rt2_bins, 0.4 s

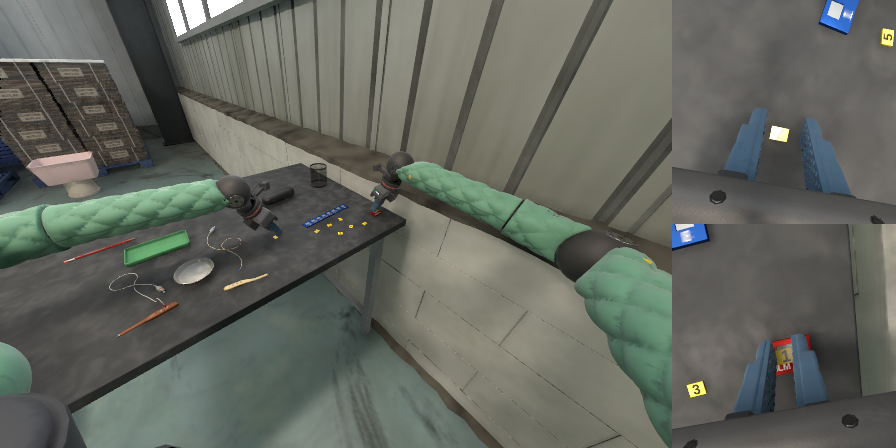R 935 63 26, 19 30 -93, 85 -53 0, 15. L 691 379 32, 44 -21 -87, -41 -91 1, 29. Camera 149 27 484, 79 20 -57, 25 -97 0

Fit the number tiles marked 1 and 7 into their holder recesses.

0 128 129 126 128 129 128 237 127 128 128 128 128 128 187
